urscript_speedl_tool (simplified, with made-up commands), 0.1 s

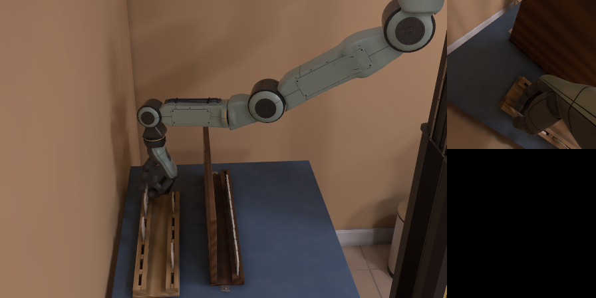R -235 994 1463, -56 82 -11, 83 56 1, 13, tips 19 39 149, 31 71 150, 8 70 150, -14 48 80. Camera 1060, 0 50 86, 100 0 0

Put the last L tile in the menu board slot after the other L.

speedl(in_tool([0.000, 0.012, -0.004, 0.00, 0.00, 0.00]), a=5)
rq_move(249)
set_thumb([0.000, 0.019, 0.003])
set_index([0.000, -0.016, 0.000])
set_middle([0.000, -0.016, 0.000])
set_ring([0.000, 0.000, 0.000])
